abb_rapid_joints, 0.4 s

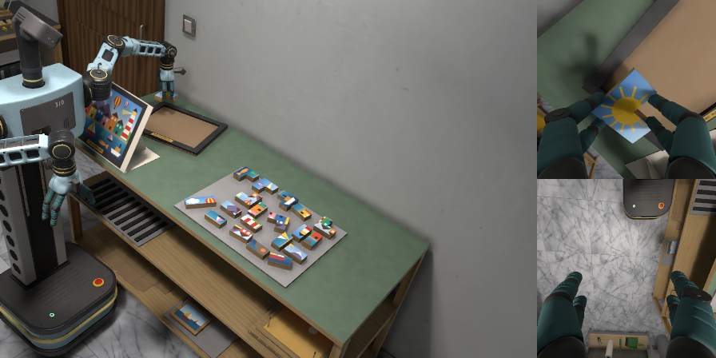R joints 113 47 -97 101 -73 97 144, 461 -191 291, 0 0 -100, 0 100 0, 112, tips 19 -66 131, 19 66 131, -19 66 131, -19 -66 131. L joints 79 135 -105 59 -70 75 -115, -74 744 118, 1 0 -100, 82 -57 1, 54, tips 18 35 131, 19 -36 131, -19 -36 131, -19 36 131. Torso joints 698. Base. Camera 1455 -839 1301, -39 70 -59, 81 57 15
T_ROB_R: MoveAbsJ [113.2,47.5,-96.8,101.0,-72.6,97.2,143.7], vmax, fine, tool0;
T_ROB_R: g_MoveTo 111.7;
T_ROB_R: Set_thumb [18.6,-65.8,131.2];
T_ROB_R: Set_index [18.6,65.7,131.2];
T_ROB_R: Set_middle [-18.6,65.7,131.2];
T_ROB_R: Set_ring [-18.6,-65.7,131.2];
T_ROB_L: MoveAbsJ [79.0,135.1,-105.5,59.2,-70.4,74.6,-114.7], vmax, fine, tool0;
T_ROB_L: g_MoveTo 54.4;
T_ROB_L: Set_thumb [18.0,34.7,130.9];
T_ROB_L: Set_index [18.6,-35.9,131.0];
T_ROB_L: Set_middle [-18.6,-36.1,130.9];
T_ROB_L: Set_ring [-18.6,36.0,131.0];
Set_torso [697.8];
Set_base [0.0,0.0,0.0];

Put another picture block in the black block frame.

T_ROB_L: MoveAbsJ [79.2,134.3,-105.9,57.1,-70.3,75.0,-115.0], vmax, fine, tool0;
T_ROB_L: g_MoveTo 39.4;
T_ROB_L: Set_thumb [18.4,25.9,130.0];
T_ROB_L: Set_index [16.6,-21.9,129.0];
T_ROB_L: Set_middle [-20.6,-22.1,128.9];
T_ROB_L: Set_ring [-20.6,22.0,129.0];
Set_base [-0.1,0.2,0.0];
